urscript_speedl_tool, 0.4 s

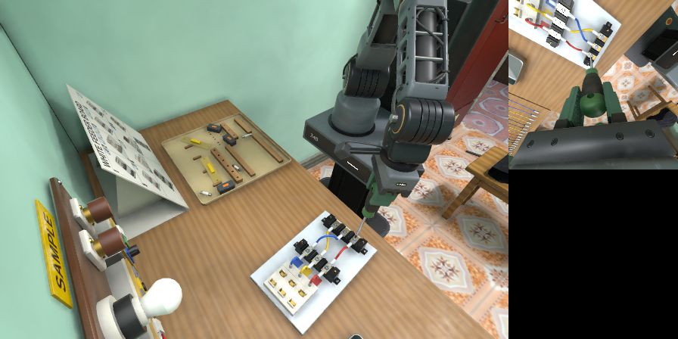R 263 460 377, -2 100 4, 11 -3 99, 31. Base. Camera 1484, 0 72 70, 100 0 0

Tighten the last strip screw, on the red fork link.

speedl(in_tool([0.001, 0.004, -0.001, 0.06, 0.08, -2.25]), a=5)
rq_move(196)
set_base([0.000, 0.000, 0.000])
